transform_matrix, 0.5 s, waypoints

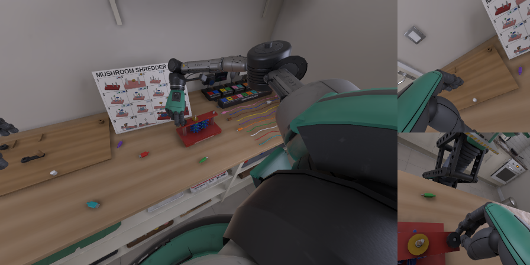R 471 -252 121, 1 2 -100, -77 64 1, 0, tips 11 49 120, 24 57 126, 5 55 124, -10 43 56, -22 41 51. L 487 192 278, 0 0 -100, -100 0 0, 96, tips 15 12 123, 21 -106 124, 4 -106 125, -13 -107 122, -28 -104 102. Base. Head -37 46. Camera 79 -45 529, 53 -42 -74, -60 -80 2
right matrix: -0.638 -0.770 0.006 0.471 -0.770 0.638 0.021 -0.252 -0.020 0.009 -1.000 0.121; gripper: 0.000; thumb: 0.011 0.049 0.120; index: 0.024 0.057 0.126; middle: 0.005 0.055 0.124; ring: -0.010 0.043 0.056; little: -0.022 0.041 0.051
left matrix: 0.000 -1.000 -0.001 0.487 -1.000 0.000 -0.003 0.192 0.003 0.001 -1.000 0.278; gripper: 0.096; thumb: 0.015 0.012 0.123; index: 0.021 -0.106 0.124; middle: 0.004 -0.106 0.125; ring: -0.013 -0.107 0.122; little: -0.028 -0.104 0.102
base: 0.000 0.000 0.000
head: -0.647 0.802

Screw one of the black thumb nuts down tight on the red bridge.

right matrix: -0.522 -0.853 0.009 0.472 -0.853 0.522 0.000 -0.272 -0.005 -0.007 -1.000 0.118; gripper: 0.035; thumb: 0.015 0.020 0.124; index: 0.024 0.073 0.125; middle: 0.006 0.072 0.125; ring: -0.010 0.040 0.065; little: -0.021 0.039 0.057
left matrix: 0.000 -1.000 0.000 0.486 -1.000 0.000 0.000 0.189 0.000 0.000 -1.000 0.279
base: 0.000 0.000 -0.001
head: -0.649 0.800
